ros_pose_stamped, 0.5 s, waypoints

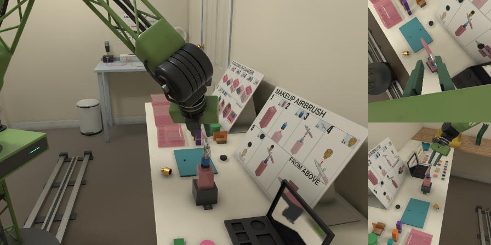R 891 7 210, 5 60 -80, 100 3 8, 28. Base. Camera 1017 -664 515, -24 90 -37, 97 25 0
pose: {position: {x: 0.8907, y: 0.0070, z: 0.2102}, orientation: {x: -0.652, y: -0.689, z: -0.246, w: 0.197}}
gripper: {position: 0.0281}
base: {forward: 0.0000, left: 0.0000, turn_left: 0.000}

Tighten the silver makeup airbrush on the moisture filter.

pose: {position: {x: 0.9005, y: 0.0078, z: 0.2089}, orientation: {x: -0.590, y: -0.806, z: -0.027, w: 0.025}}
gripper: {position: 0.0251}
base: {forward: 0.0002, left: -0.0001, turn_left: 0.000}
